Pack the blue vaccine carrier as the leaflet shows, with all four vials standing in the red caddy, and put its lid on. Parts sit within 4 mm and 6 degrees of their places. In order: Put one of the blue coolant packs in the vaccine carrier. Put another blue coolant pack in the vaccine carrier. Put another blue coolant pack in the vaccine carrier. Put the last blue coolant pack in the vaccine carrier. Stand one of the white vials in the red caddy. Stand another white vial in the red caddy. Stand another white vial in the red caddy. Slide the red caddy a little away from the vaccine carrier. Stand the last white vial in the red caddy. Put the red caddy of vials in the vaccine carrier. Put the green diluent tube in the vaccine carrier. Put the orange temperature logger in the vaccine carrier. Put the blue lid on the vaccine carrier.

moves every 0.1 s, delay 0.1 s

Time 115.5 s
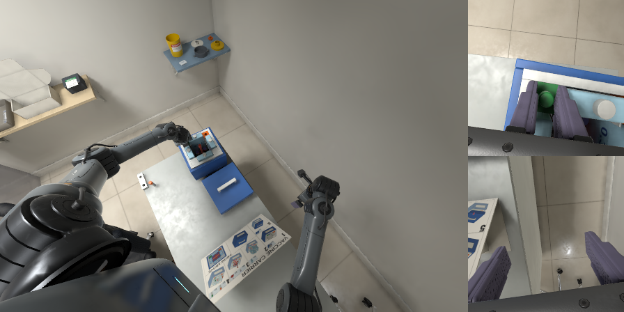C565 R576699289498600503578499562094e540646204 L422722379479590538588500548023e391622300

L501497499
L501491498
L500482495e490496496
L499474490e484493494
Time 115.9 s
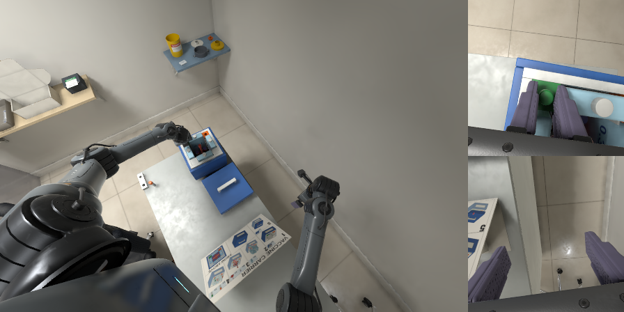C565 R576699288498600503578499562094e540646204 L423720379479590538587500548022e390622300

L492475481499499500500
L483481473499498500500
L475492466500498500500
L470502463500497500500
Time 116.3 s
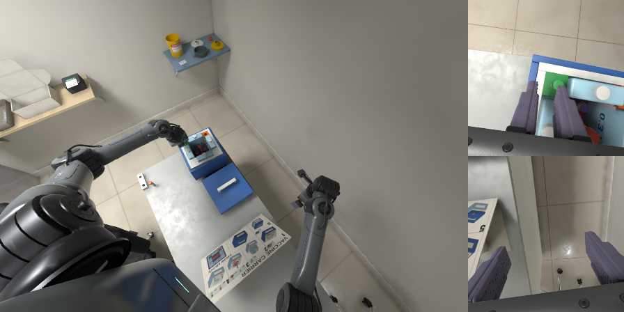C565 R576699289498600503578499562094e540646204 L419710371479590537587500550023e380617297

L468510462499497500500
L467515463499497500500
L467519464500497500500
L467521465500497500500
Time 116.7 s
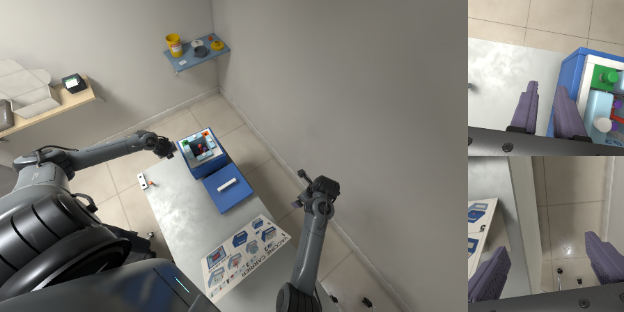C565 R576699289498600503578500562094e540646205 L405713355477590536585500553023e368607291

L467523466500497500500e488491488
L468524467500497500521
L468526466499497500500
L469526468500496499500
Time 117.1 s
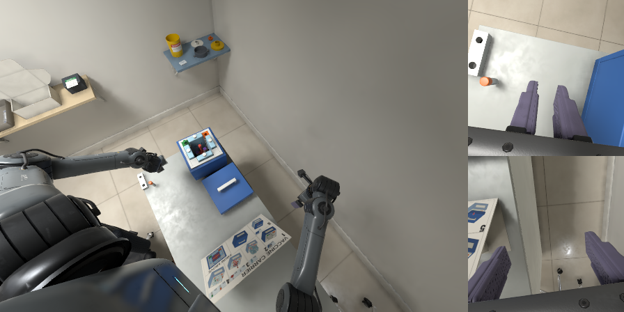C565 R576699288498600503578500562094e540646204 L391723340475590535582500557023e362602286

L469527470500497500500
L470528472500497500500
L476525477
L480522482500499500500
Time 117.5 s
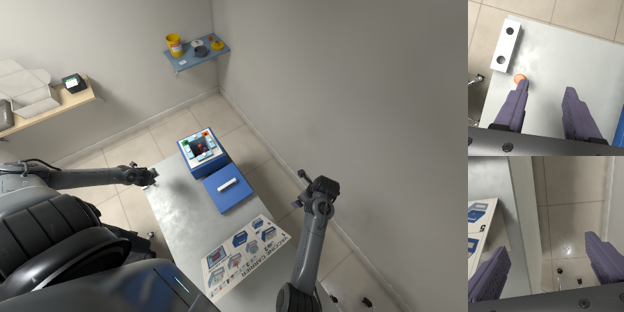C565 R576699289498600503578499562094e540646205 L376736325474591533579500562044e361606279

L486517488
L492511494
L497506498
hold
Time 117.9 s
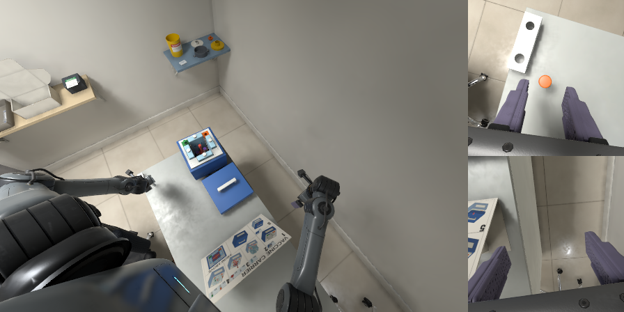C565 R576699288498600503578499562094e540646204 L371743321474591533578500562044e362609276

hold
hold
L498504503
L496509506
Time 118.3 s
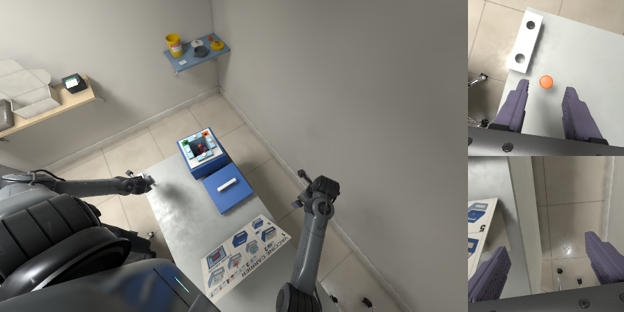C565 R576699289498600503578499562094e540646204 L370743321474591533578500562044e362610276

L494513507
L494515508500499500500
L495514506
L498512504
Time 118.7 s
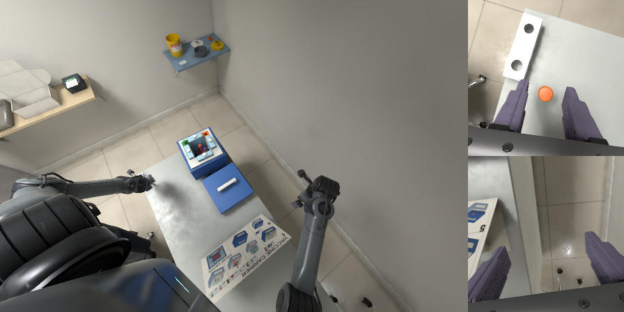C565 R576699289498600503578499562094e540646204 L368749324473591533578500563044e365615275

L499510501
L500507500500500500471
L500504500
hold
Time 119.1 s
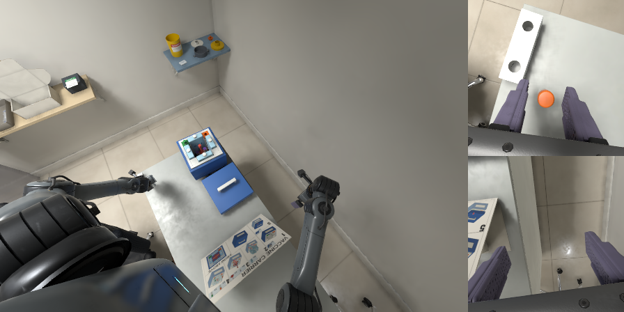C565 R576699288498600503578499562094e540646204 L368753325473591533578500563044e368620274

L500501500
hold
hold
hold
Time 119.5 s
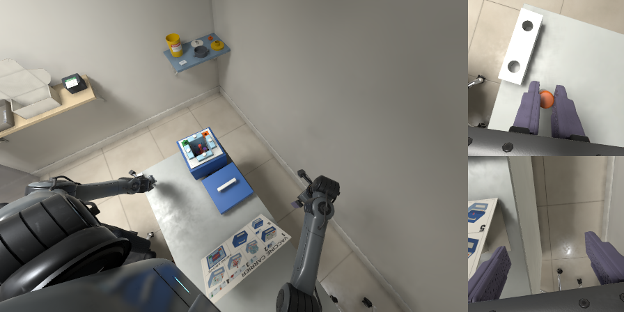C565 R576699289498600503578499562094e540646204 L368754325473591533578500563018e369620274

hold
L500500500500500500495
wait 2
L500493500
L500485500500501499500
L500475502
L504468503500501500500
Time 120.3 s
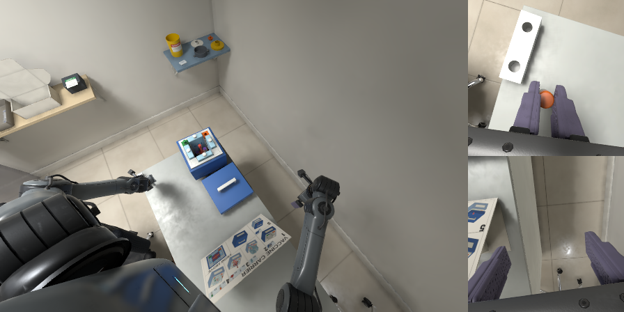C565 R576699289498600503578499562094e540646205 L368750325474591533578500562018e366617275

L513464511500503500500
L522463519500505500500
L529465525500508500500
L532468527500511500500
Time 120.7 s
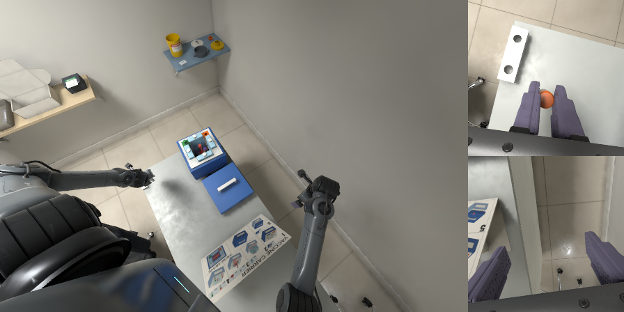C565 R576699289498600503578499562094e540646204 L373735329476591534581499559018e361603282

L534470528500512500500
L535471530500513500500
L536473531500513500500
L536474530500513500500
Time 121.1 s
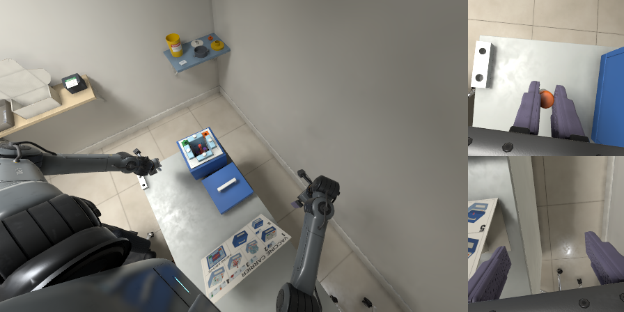C565 R576699289498600503578499562094e540646204 L388721342482591538590499543018e361595290

L536475530500513500500
L537476531500513500500
L538478532500513500500e507509505
L538479532500513500500e509515504
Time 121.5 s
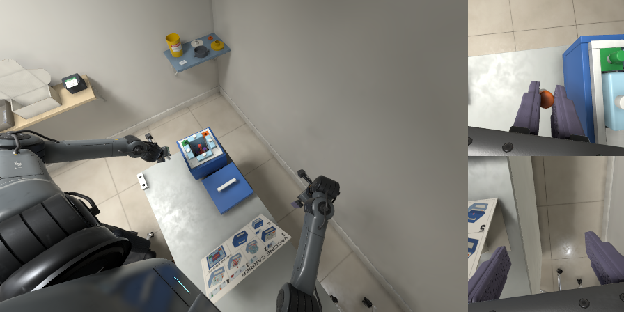C565 R576699289498600503578499562094e540646204 L404710355490591541597500524018e364593296

L538480532500513499500
L539480532500513499500
L540482532500514500500
L540484532500513500500
